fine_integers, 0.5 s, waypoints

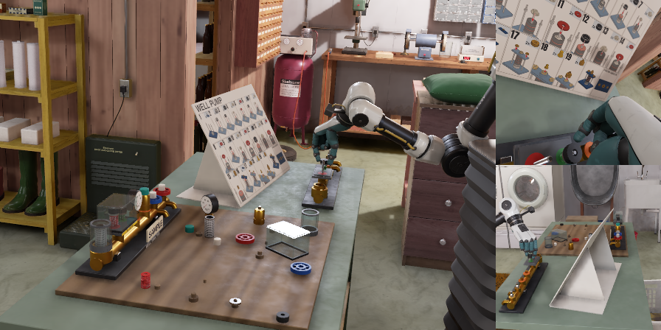R 448 -397 990, 0 0 -100, 62 -79 -1, 17, tips 14 24 124, 15 69 126, 7 44 67, -10 42 59, -22 40 54. Base. Camera 731 1382 1482, -3 -96 -28, -100 2 4
44763,-39659,98983,-29647,-10256,53,1700,1440,2432,12421,1531,6902,12552,679,4363,6715,-1036,4165,5919,-2218,4040,5379,0,0,0

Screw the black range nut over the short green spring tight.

44630,-39537,99009,-20690,-23599,90,1633,1496,2490,12417,1506,6894,12559,578,4380,7401,-1031,4118,6415,-2180,3979,5796,12,-2,2
